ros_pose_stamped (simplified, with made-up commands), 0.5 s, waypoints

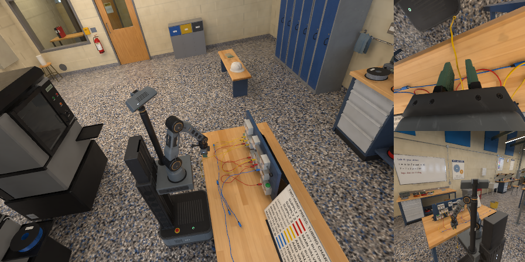R 310 165 66, 1 1 -100, 20 98 1, 27. Base. Camera 323 -980 1327, -3 76 -65, 98 -9 -15
pose: {position: {x: 0.3101, y: 0.1648, z: 0.0664}, orientation: {x: 0.101, y: 0.995, z: 0.003, w: 0.005}}
gripper: {position: 0.0266}
base: {forward: 0.0000, left: 0.0000, turn_left: 0.000}

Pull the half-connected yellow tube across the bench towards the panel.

pose: {position: {x: 0.3078, y: 0.1571, z: 0.0173}, orientation: {x: 0.105, y: 0.994, z: 0.003, w: 0.005}}
gripper: {position: 0.0238}
